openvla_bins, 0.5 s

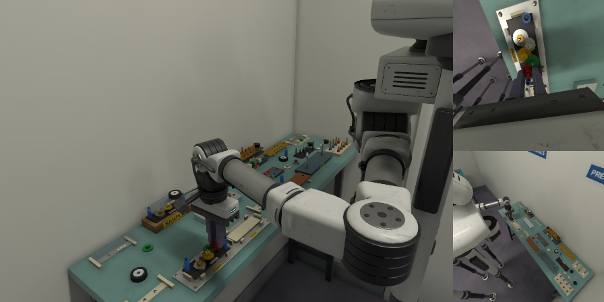R -24 216 756, 4 92 39, -78 -21 59, 16. Base. Camera 1347, -5 -92 -39

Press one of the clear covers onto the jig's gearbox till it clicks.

127 116 123 128 128 128 43 128 128 128
